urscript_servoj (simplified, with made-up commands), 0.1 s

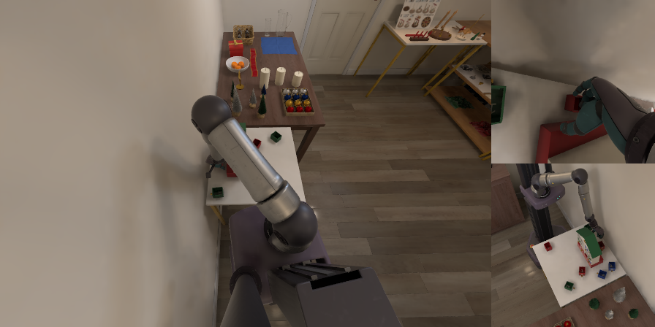R joints -32 64 -7 100 -20 -13 -5, 500 216 75, 5 -30 -95, 62 75 -20, 46, tips 15 6 125, 15 88 125, 7 44 74, -10 40 66, -21 39 59. Torso joints 806. Base. Camera 8 143 935, 49 -9 -87, -19 -98 0
servoj([-0.5591, 1.1182, -0.1179, 1.7470, -0.3414, -0.2251, -0.0930])
rq_move(134)
set_thumb([0.015, 0.006, 0.125])
set_index([0.015, 0.088, 0.125])
set_middle([0.007, 0.044, 0.074])
set_ring([-0.010, 0.040, 0.066])
set_little([-0.021, 0.039, 0.059])
set_torso([0.806])
set_base([0.000, 0.000, 0.0000])

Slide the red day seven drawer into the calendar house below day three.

servoj([-0.3871, 1.1799, 0.0220, 1.5758, -0.5343, -0.1081, -0.1704])
rq_move(133)
set_thumb([0.015, 0.005, 0.125])
set_index([0.015, 0.089, 0.125])
